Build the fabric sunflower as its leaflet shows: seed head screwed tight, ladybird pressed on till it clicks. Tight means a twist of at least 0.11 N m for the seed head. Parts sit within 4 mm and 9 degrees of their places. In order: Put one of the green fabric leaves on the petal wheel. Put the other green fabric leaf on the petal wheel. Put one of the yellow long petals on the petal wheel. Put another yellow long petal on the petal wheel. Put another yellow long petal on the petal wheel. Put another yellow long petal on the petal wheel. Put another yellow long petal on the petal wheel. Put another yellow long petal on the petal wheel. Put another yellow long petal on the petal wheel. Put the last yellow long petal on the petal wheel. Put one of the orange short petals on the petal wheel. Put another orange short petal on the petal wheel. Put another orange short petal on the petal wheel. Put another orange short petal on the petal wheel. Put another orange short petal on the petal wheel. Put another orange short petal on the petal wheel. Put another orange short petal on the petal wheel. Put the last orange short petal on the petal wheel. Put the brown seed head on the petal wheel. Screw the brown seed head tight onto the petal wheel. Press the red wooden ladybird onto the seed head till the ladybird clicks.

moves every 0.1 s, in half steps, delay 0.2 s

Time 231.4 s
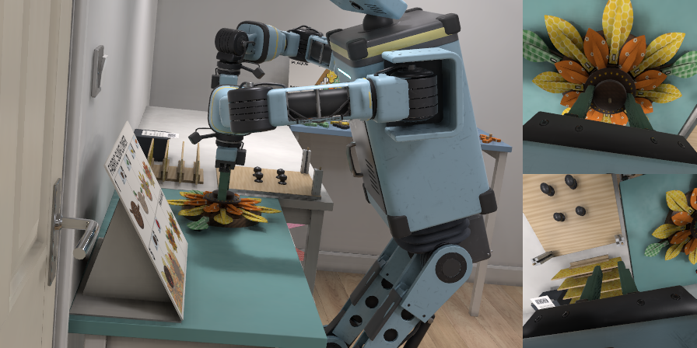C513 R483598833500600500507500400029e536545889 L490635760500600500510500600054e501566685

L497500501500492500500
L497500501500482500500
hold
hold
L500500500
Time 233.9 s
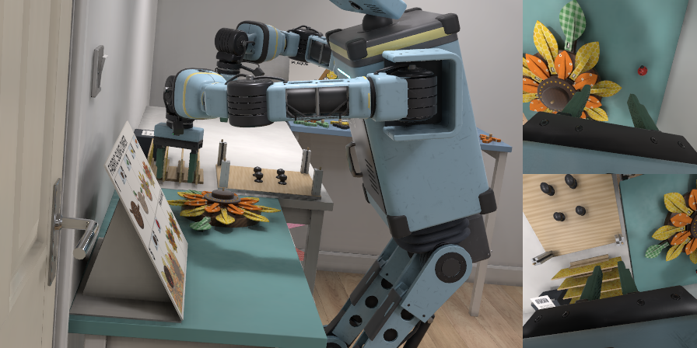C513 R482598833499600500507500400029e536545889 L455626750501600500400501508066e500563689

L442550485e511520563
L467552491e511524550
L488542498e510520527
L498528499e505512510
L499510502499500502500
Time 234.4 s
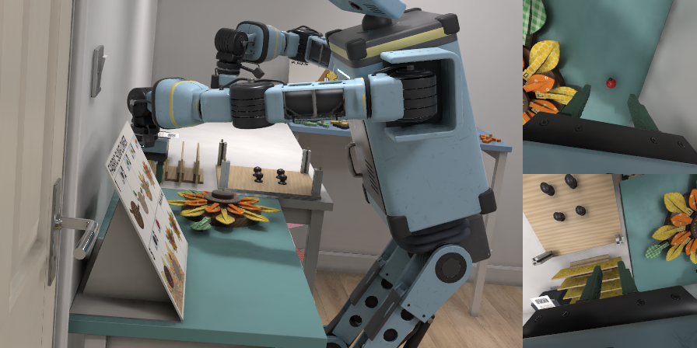C513 R482598833499600500507500400029e536545889 L440636746501600500400501500066e502568703

hold
hold
hold
hold
L501514498500500500475
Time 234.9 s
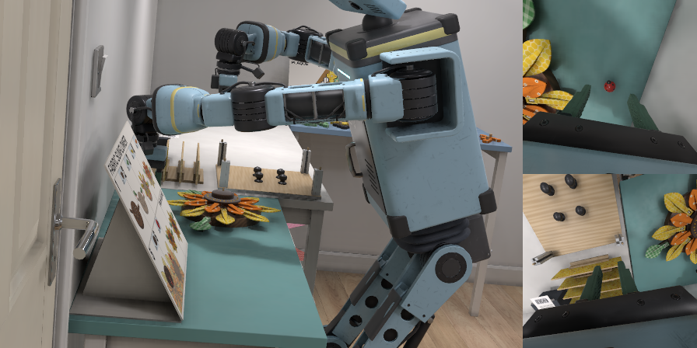C513 R482598833500600500507500400029e536545889 L440638746500600499400500500066e502568704

L501526498
L500530500
L500528500
L502526501
L500520500
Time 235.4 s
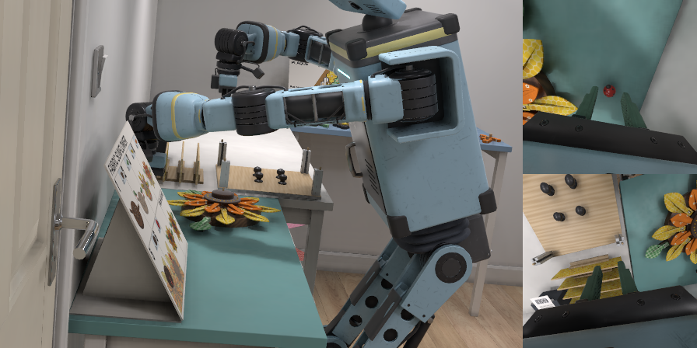C513 R482598833500600500507500400029e536545889 L440644746500600499400500500041e504571706

L500510500
hold
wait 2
L500500500500500500468
hold
hold
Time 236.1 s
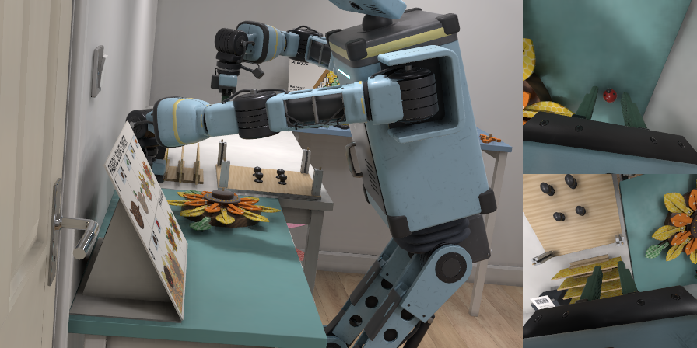C513 R482598833500600500507500400029e536545889 L440647746500600499400500500041e504572708

hold
hold
hold
L500486500
L500462500
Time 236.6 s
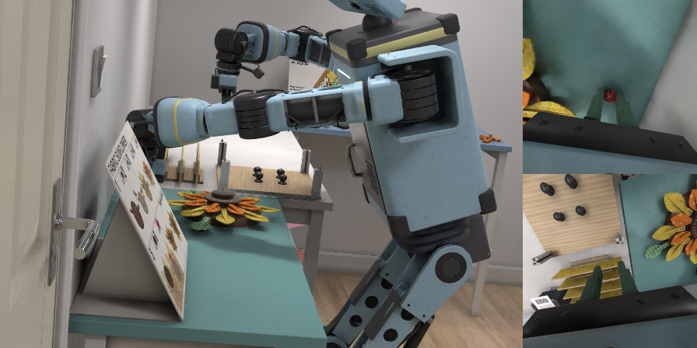C513 R482598833500600500507500400029e536545889 L440647746500600499400500500021e504572708

L502430501
L506400502
L522398505500488500500e484448446
L544420513501466498500e489460444
L554452514501442498500e495480452
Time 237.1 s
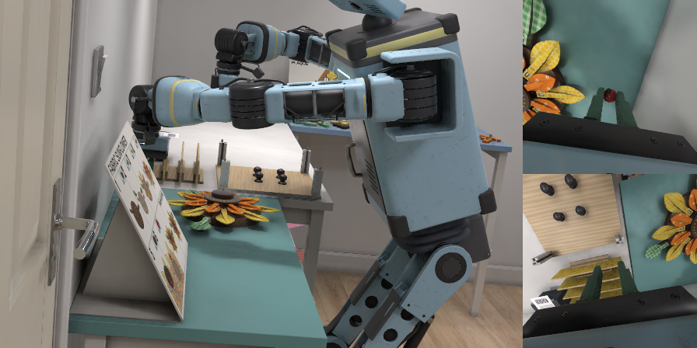C513 R482598833500600500507500400029e536545889 L441629746499600500400499499021e501566700

L554476514501424498500e497494463
L548488514501416498500e500500475
L546496513501412496500e499506485
L542498512501412498500
L540502513501412498500
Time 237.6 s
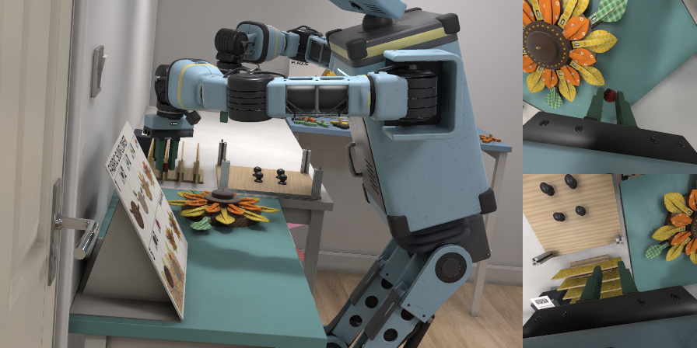C513 R482598833500600500507500400029e536545889 L455620750500600500420500440021e500560688

L539502511501412498500
L539500511501412498500e501508490
L539500511500412500500e501506492
L538500513500412500500e502508494
L539502511501412498500
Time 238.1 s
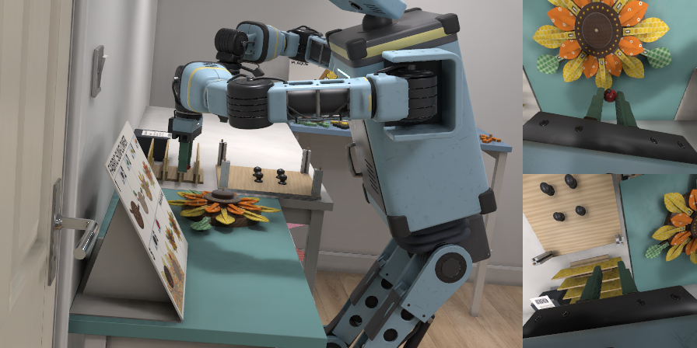C513 R482598833500600500507500400029e536545889 L467619754500600500500500400021e500563684

L540500511501412498500
L542502512501412498500
L544500513500414500500
L548502514499416497500e503514503
L552504515501422498500e503512505
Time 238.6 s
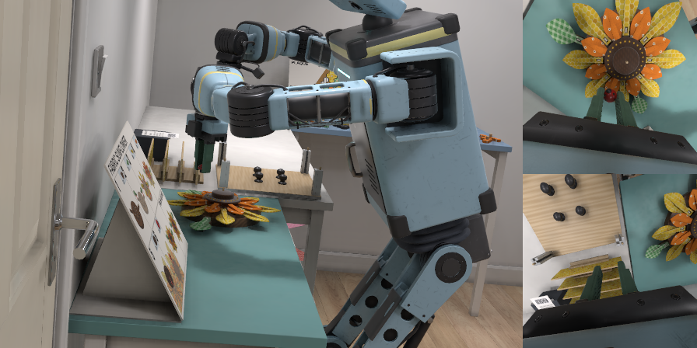C513 R482598833500600500507500400029e536545889 L478620757500600500574500432021e501568683

L548510514500442500500
L540516511500472500500
L527514509
L511508504
hold
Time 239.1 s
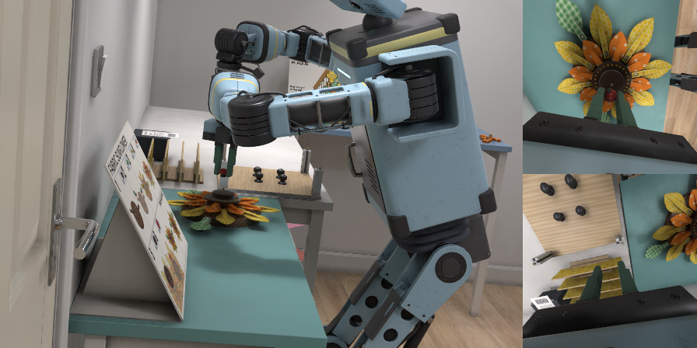C513 R482598833500600500507500400029e536545889 L490622760500600500595500469021e502572684

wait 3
L500502500
L498508499
L498512499
L500512500
L500510500
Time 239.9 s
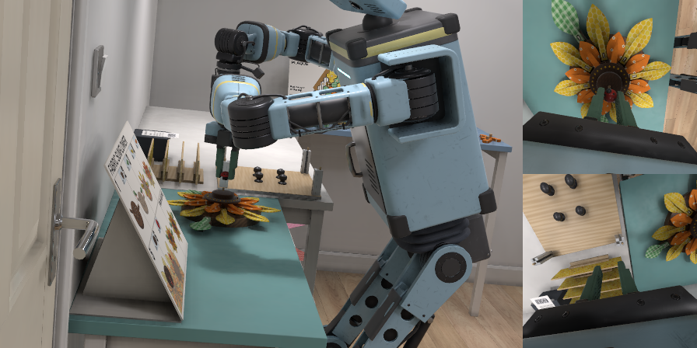C513 R482598833500600500507500400029e536545889 L490624761500600500595500469021e502573684

L498510499
L498512499
L498512499
L500510500
L500510500
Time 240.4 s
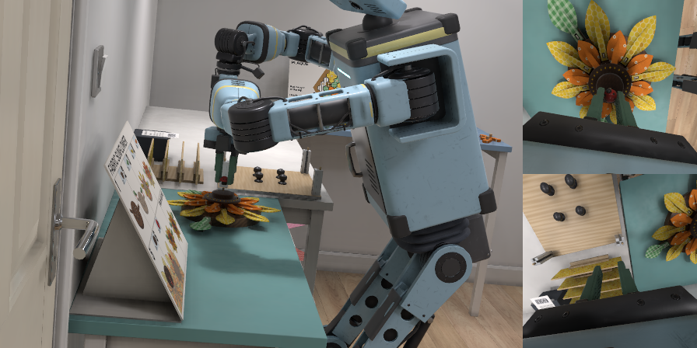C513 R482598833500600500507500400029e536545889 L490627760500600500595500469021e503574684

L500510500
L500508500
L500508500
L500510500
L500510500
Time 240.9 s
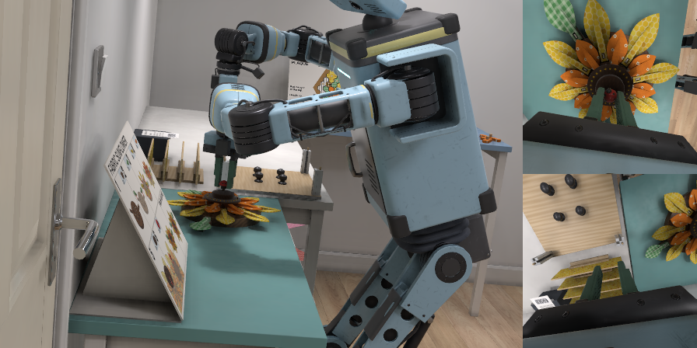C513 R482598833500600500507500400029e536545889 L490629760500600500595500469021e503576684

L500508500
L500508500
hold
L500500500
hold
hold
